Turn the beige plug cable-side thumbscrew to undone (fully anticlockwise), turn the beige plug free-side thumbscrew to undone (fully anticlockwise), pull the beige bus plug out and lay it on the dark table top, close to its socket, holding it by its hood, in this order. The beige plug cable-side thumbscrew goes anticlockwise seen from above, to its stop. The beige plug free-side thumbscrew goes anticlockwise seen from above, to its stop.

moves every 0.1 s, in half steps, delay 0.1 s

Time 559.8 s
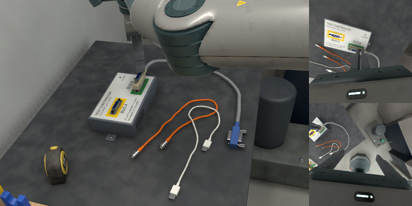C541 R565559465500600500588500547128e648509454 L477632441499600500478500598007e508560360

L507498497501366497500e504502511
L507498497501406497500e505506509
L506498498499450498500
hold
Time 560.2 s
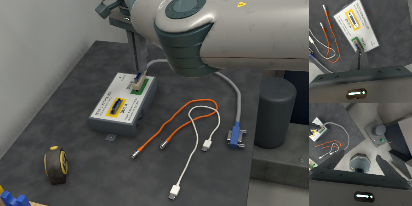C541 R565559465500600500588500547128e648509454 L477632441500600500417500556007e508561360

L506498500500496500500
hold
hold
hold
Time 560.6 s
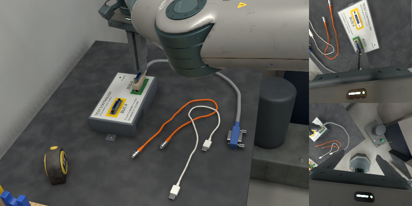C541 R565559465500600500588500547128e648509454 L477632441500600500413500549007e508561361

L506498500500500500510
hold
hold
hold
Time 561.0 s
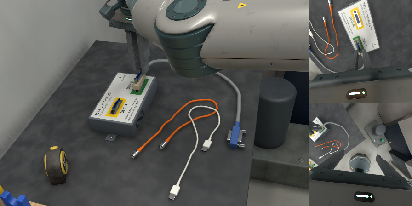C541 R565559465500600500588500547128e648509454 L477632441500600500413500549017e508561361

L504496499500524500500
L504496499500570500500
L504496499500610500500
L504496499500630500500
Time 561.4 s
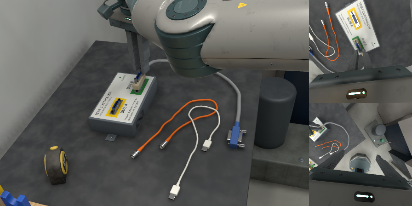C541 R565559465500600500588500547128e648509454 L477632441500600500421500561017e508561361

L503496497500636500500
L503496497500638500500e502490510
L503496497500640500500
L502496499500640500500
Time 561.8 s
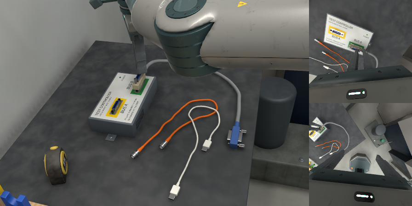C541 R565559465500600500588500547128e648509454 L477632441500600500489500599017e508560360

L504498499500640500500
L504496499500640500500e504492511
L504496499500640500500
L502496499501640502500
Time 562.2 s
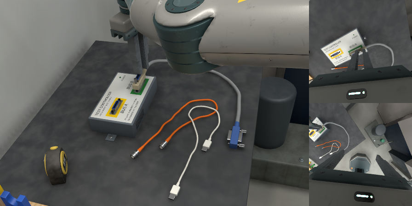C541 R565559465500600500588500547128e648509454 L477632441500600500566500575017e508559360

L504498499500640500500
L504498499500640500500
L504498499500638500500e505492513
L504496499501638502500
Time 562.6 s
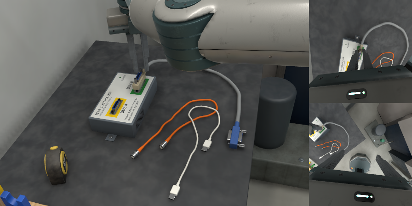C541 R565559465500600500588500547128e648509454 L477632441500600500600500501017e508558361

L501496497501640502500
L504496499500640500500
L504496499500640500500
L504496499502640499500e503492507
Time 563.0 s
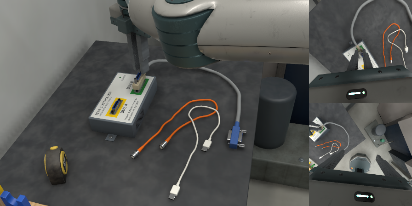C541 R565559465500600500588500547128e648509454 L477632441500600500568500426017e507557361

L502496499502614499500
L502496499501570502500
hold
hold
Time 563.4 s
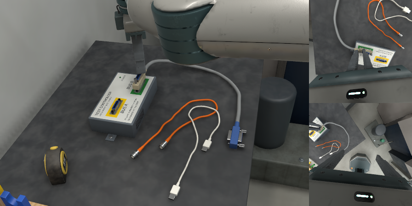C541 R565559465500600500588500547128e648509454 L477632441500600500506500400017e507556361

L503498497500502500483
hold
hold
hold
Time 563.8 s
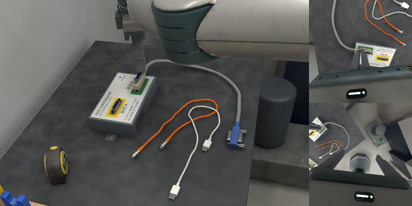C541 R565559465500600500588500547128e648509454 L477632441500600500501500400007e507556361

L503498497500474500500
L503498497500430500500
L503498497500390500500
L503498497500368500500
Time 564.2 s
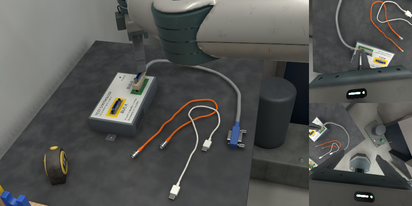C541 R565559465500600500588500547128e648509454 L477632441500600500524500403007e507556360

L503498497499362498500
L503498497499360498500e508504514
L505498496499360498500
L505498496498360501500
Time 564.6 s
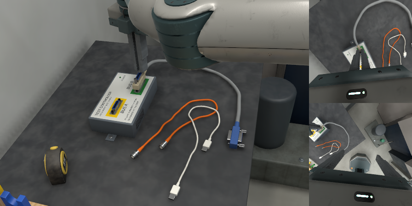C541 R565559465500600500588500547128e648509454 L477632441500600501587500451007e507557360

L505498496497360499500
L505498496497360499500e510506515
L505498496499358498500
L505498496499358498500
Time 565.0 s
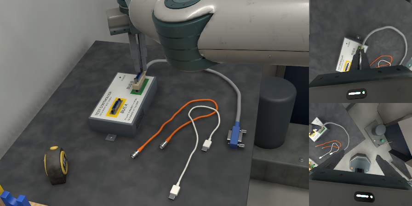C541 R565559465500600500588500547128e648509454 L477632441500600500595500532007e508558360

L507498495499360498500
L507498495499360498500e506504511
L507498495499360498500
L507498495499360498500
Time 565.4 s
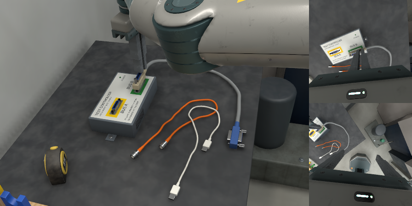C541 R565559465500600500588500547128e648509454 L477632441500600501540500592007e508559360

L507498495499360498500
L507498497499360498500
L507498497499360498500e508506516
L507498497499360498500
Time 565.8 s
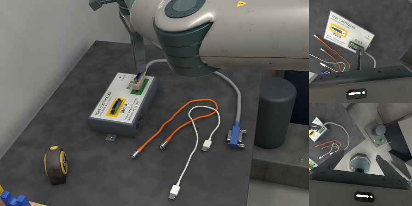C541 R565559465500600500588500547128e648509454 L477632441500600500459500591007e508560360

L506498498499384498500
L506498498500428500500
L506498498500468500500
hold
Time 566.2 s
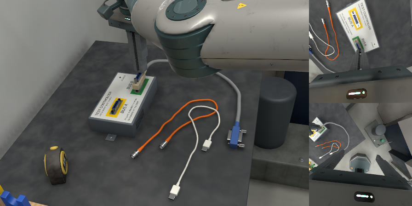C541 R565559465500600500588500547128e648509454 L477632441500600500414500551007e508561361

hold
hold
L506498498500500500510
hold
